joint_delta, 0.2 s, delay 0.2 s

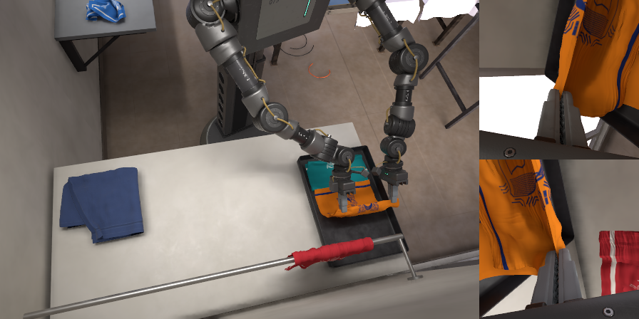R joints 56 -8 -86 40 -4 -61 8, 733 -8 959, 77 -22 -59, 57 -16 80, 2. L joints 68 20 -111 52 -4 -16 13, 788 191 959, 77 -22 -60, -58 16 -80, 2. Torso joints 924. Base. Camera 790 -565 2089, -33 24 -91, 45 89 7

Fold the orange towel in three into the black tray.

R500467505406500562494498 L481463503417505541497498 B500500500
